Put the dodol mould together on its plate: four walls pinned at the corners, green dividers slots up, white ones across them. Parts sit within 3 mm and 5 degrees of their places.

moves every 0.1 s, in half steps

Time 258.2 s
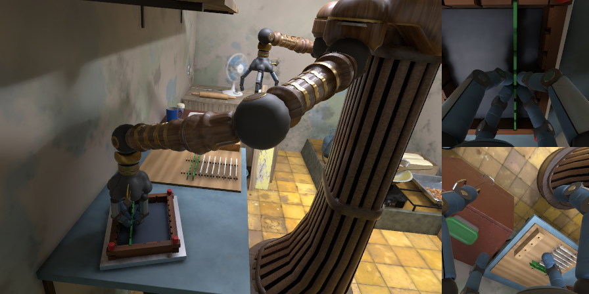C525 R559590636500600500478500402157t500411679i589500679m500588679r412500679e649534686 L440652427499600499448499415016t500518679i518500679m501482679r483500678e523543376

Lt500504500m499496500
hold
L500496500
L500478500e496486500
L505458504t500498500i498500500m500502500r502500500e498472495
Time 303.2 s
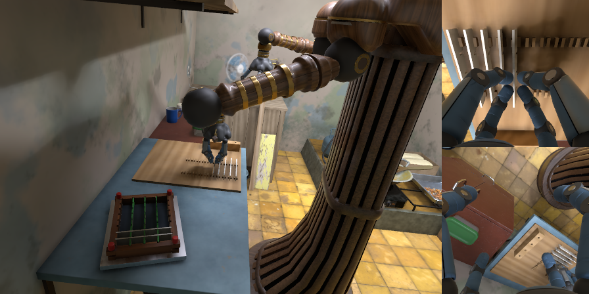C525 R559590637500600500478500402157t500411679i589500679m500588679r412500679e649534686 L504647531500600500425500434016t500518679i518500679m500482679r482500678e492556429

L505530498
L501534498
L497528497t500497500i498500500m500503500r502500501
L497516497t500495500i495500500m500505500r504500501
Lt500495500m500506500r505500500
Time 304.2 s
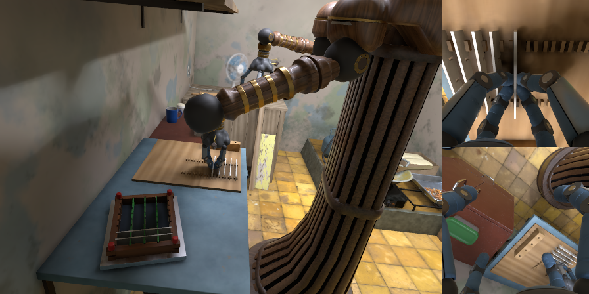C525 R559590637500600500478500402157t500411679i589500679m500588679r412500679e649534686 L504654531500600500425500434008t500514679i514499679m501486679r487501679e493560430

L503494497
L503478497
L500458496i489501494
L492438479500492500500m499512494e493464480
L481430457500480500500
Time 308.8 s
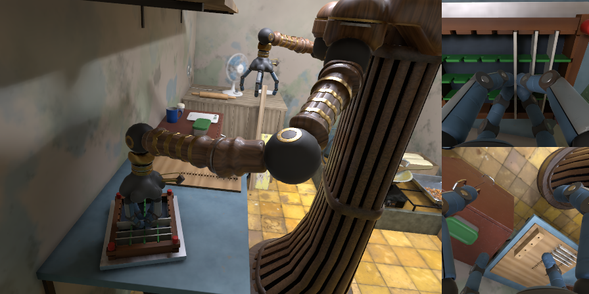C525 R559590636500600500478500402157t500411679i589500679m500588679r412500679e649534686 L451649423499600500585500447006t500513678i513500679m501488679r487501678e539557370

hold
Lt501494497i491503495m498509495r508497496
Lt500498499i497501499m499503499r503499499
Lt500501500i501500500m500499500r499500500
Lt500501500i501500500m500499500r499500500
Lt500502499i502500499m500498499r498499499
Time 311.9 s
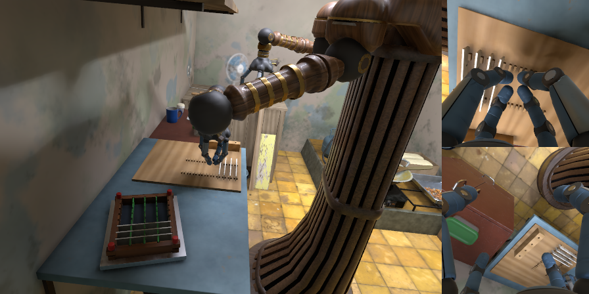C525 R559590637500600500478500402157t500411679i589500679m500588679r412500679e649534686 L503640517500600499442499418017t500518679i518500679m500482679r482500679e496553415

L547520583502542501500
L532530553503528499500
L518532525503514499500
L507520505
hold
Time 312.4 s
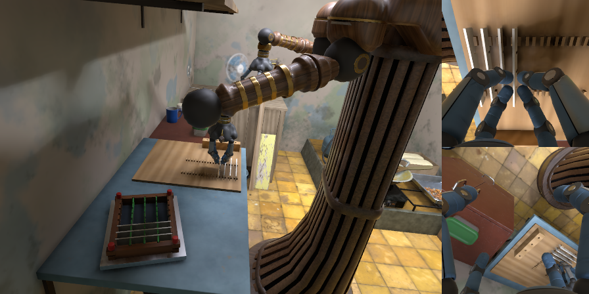C525 R559590637500600500478500402157t500411679i589500679m500588679r412500679e649534686 L511647531500600500425500434017t500518679i518500679m500482679r482500679e492557430

hold
hold
hold
hold
hold
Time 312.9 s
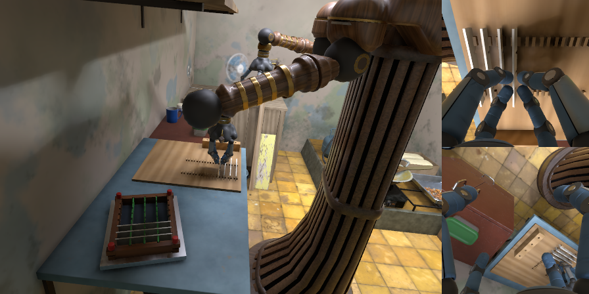C525 R559590637500600500478500402157t500411679i589500679m500588679r412500679e649534686 L510647531500600500425500434017t500518679i518500679m500482679r482500679e492557430

L502498494
hold
hold
L501500498
hold
L503508499
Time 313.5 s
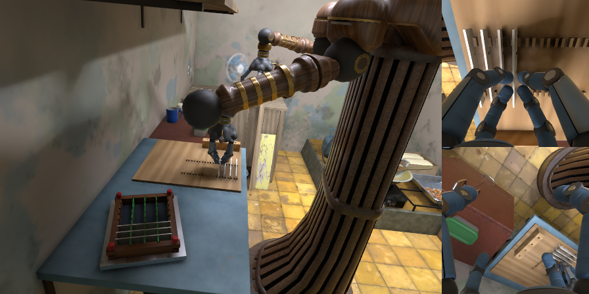C525 R559590637500600500478500402157t500411679i589500679m500588679r412500679e649534686 L510647530500600500425500434017t500518679i518500679m500482679r482500679e492557429

L505522498500502500500
L503530497
L497532497
L496524498t500495500i495500500m500504500r505500500
L499510497
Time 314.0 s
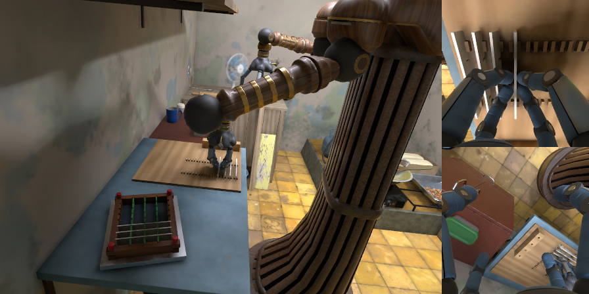C525 R559590637500600500478500402157t500411679i589500679m500588679r412500679e649534686 L510654530500600500425500434013t500516679i517500679m500483679r484500679e493561430

Lt500494500i495500500m500504500r506500500
Lt500499499i499500499m500505500r506500499
Lt500497498i496500497m500503498r504500497
Lt500494496i491501495m500508495r508499495
Lt500491495i487501493m499511493r511499493
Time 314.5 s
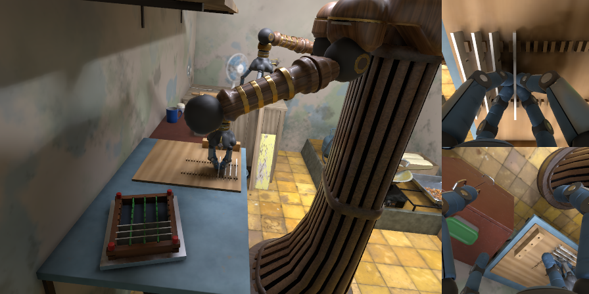C525 R559590637500600500478500402157t500411679i589500679m500588679r412500679e649534686 L510654530500600500425500434007t500513679i514499678m501486678r487501679e493561430

hold
L503488499
L503470499
L496448489500496500500
L486432472500486500500i489502494
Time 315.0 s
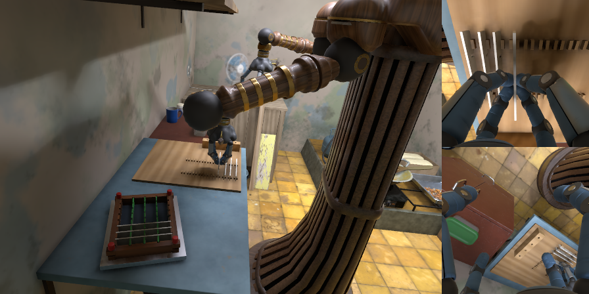C525 R559590637500600500478500402157t500411679i589500679m500588679r412500679e649534686 L509646529500600500426500432006t500513678i514499678m501486678r488501678e493558429

L471436446500472500500
L452460414500456500500e528472410
L440482392500446500500
L436494386500442500500
L437498388500440500500
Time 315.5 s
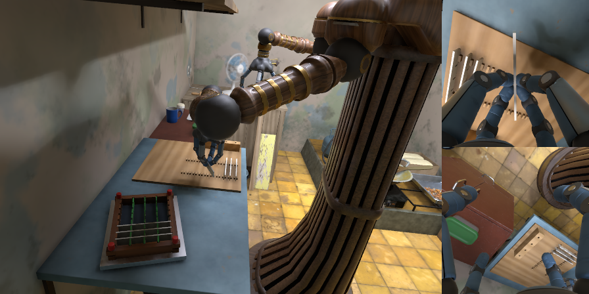C525 R559590636500600500478500402157t500411679i589500679m500588679r412500679e649534686 L494638504500600501464501407006t500513678i514499678m501486678r488501678e502552404

L436500390498440499500
L435500387498442499500e558492425
L435500387498442499500
L435498387499442502500
L437498388499442502500
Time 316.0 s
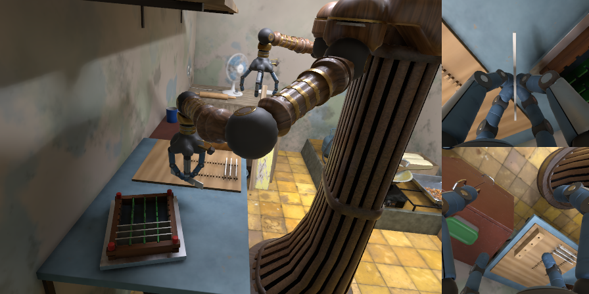C525 R559590637500600500478500402157t500411679i589500679m500588679r412500679e649534686 L476638473500600500520500402006t500513678i514499678m501487678r488501678e520552382

L437498388499442502500i489503494m498510494e549498458
L437500388498442499500e540498467
L436500390498442499500e535500474
L436500390499442502500e531502478
L439502393499444502500e524504484
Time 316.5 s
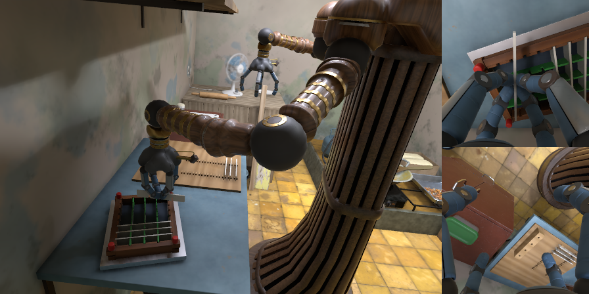C525 R559590636500600500478500402157t500411679i589500679m500588679r412500679e649534686 L460639446501600500565500424006t500513678i514500678m501487678r488501678e532552373

L446506403499448502500e515504491
L458514425497460501500e507510499
L475524457497478501500i489504495m498509495r511498494e502516505
L490522483499490502500e499514506
L499510497
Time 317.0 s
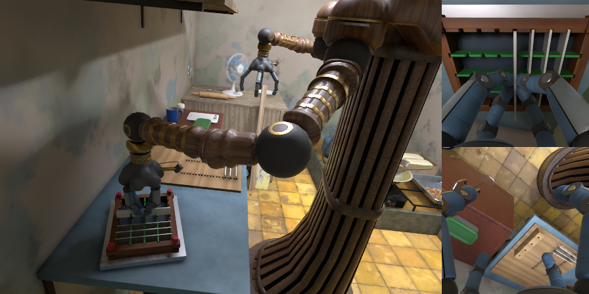C525 R559590636500600500478500402157t500411679i589500679m500588679r412500679e649534686 L449644429501600501586500448006t500513678i513500679m501487678r488501678e535555372

hold
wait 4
L502498501
hold
hold
hold
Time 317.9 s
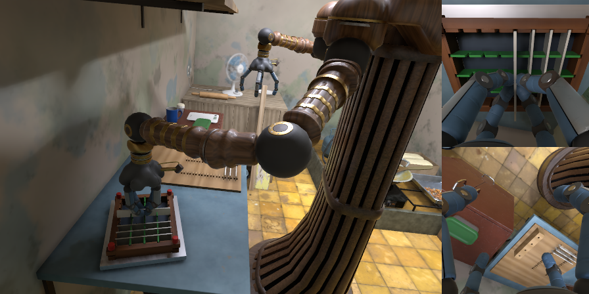C525 R559590636500600500478500402157t500411679i589500679m500588679r412500679e649534686 L450644429500600500585500448006t500513678i513500679m501487678r488501678e535555372

L504504502
L504508500501502498500i489505493m497509495
L504510500
L502508501
L502508501
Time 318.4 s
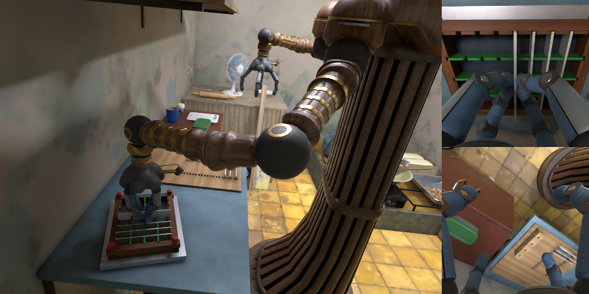C525 R559590636500600500478500402157t500411679i589500679m500588679r412500679e649534686 L450646429501600501585499447006t500513678i513500678m501487678r488501678e535556372

L502510501
L502510501
L502510501
L503508499
L503508499
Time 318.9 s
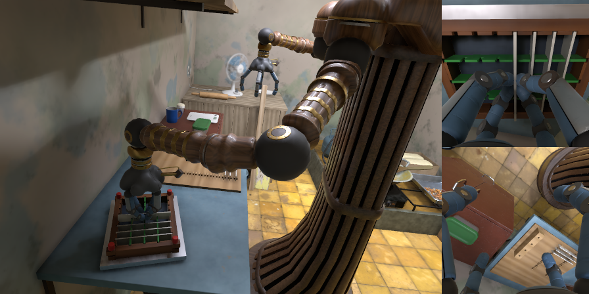C525 R559590636500600500478500402157t500411679i589500679m500588679r412500679e649534686 L450648429501600500585499447006t500513678i514500678m501487678r488501678e535558373

hold
hold
L501500498500500500500
hold
hold
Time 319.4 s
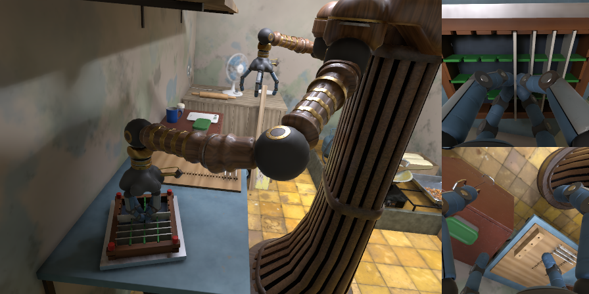C525 R559590636500600500478500402157t500411679i589500679m500588679r412500679e649534686 L450648429501600500585499447006t500513678i513500678m501487678r488501678e535558373

hold
hold
Lt501493496i489504494m497508496r510498494
Lt500497498i495502497m499504498r505499497
Lt500501500i501500500m500500499r499500500
Lm500499500
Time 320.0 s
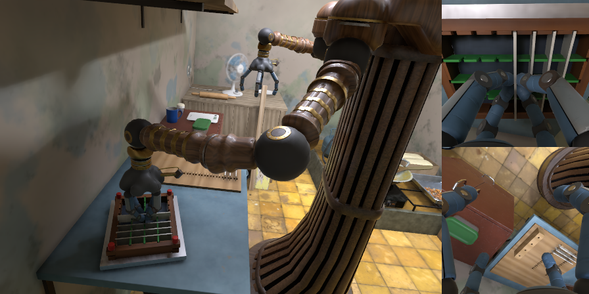C525 R559590636500600500478500402157t500411679i589500679m500588679r412500679e649534686 L450648429501600500585499447008t500514679i514500679m501486678r487501678e535558373

Lt500501500i501500500m500498500r498500500
Lt500502500i502501500m499498500r498500500
Lt500503500i503501500m499497500r496499500
Lt500506500i505501500m499495500r494499500
Lt500504500m499495501
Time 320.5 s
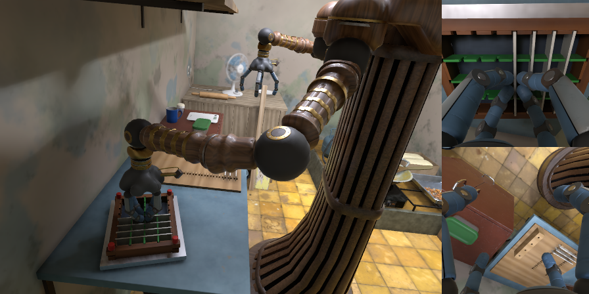C525 R559590636500600500478500402157t500411679i589500679m500588679r412500679e649534686 L450648429501600500585499447015t500518679i518500679m500483678r483501678e535558373

Lm500497501
Li501500500m500499501
L502488501
L503470503
L518460523500510500500t500499499i498500499m500502499r501500499
